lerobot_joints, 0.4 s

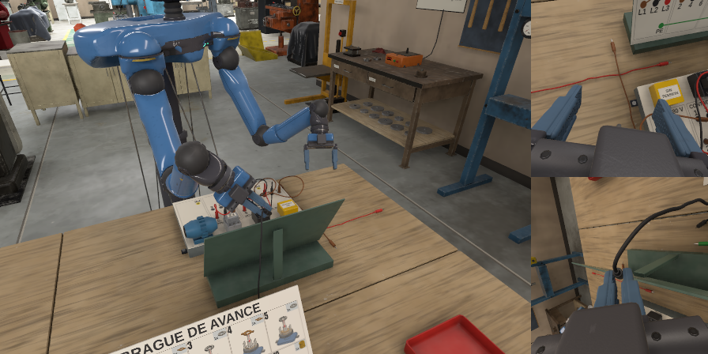R joints 31 45 90 45 -110 28, 655 -392 339, 53 46 -71, -34 -66 -67, 11. L joints -2 24 105 32 -103 -41, 605 85 217, 33 -52 -78, -85 -53 0, 94. Torso joints 731. Base. Camera 1036 -966 846, -47 72 -51, 85 53 -2
{"right_j1.pos": 31.4, "right_j2.pos": 44.5, "right_j3.pos": 89.8, "right_j4.pos": 45.3, "right_j5.pos": -110.0, "right_j6.pos": 27.5, "right_grip.pos": 11, "left_j1.pos": -1.8, "left_j2.pos": 24.1, "left_j3.pos": 105.3, "left_j4.pos": 31.8, "left_j5.pos": -103.3, "left_j6.pos": -41.1, "left_grip.pos": 100, "t1.pos": 731.2, "forward.pos": 0.0, "left.pos": 0.0, "turn_left.pos": 0.0}

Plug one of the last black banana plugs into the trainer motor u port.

{"right_j1.pos": 24.7, "right_j2.pos": 43.2, "right_j3.pos": 101.0, "right_j4.pos": 53.9, "right_j5.pos": -108.0, "right_j6.pos": 45.8, "right_grip.pos": 0, "left_j1.pos": -1.8, "left_j2.pos": 24.1, "left_j3.pos": 105.4, "left_j4.pos": 31.8, "left_j5.pos": -103.3, "left_j6.pos": -41.2, "left_grip.pos": 100, "t1.pos": 731.2, "forward.pos": -0.1, "left.pos": 0.1, "turn_left.pos": 0.0}
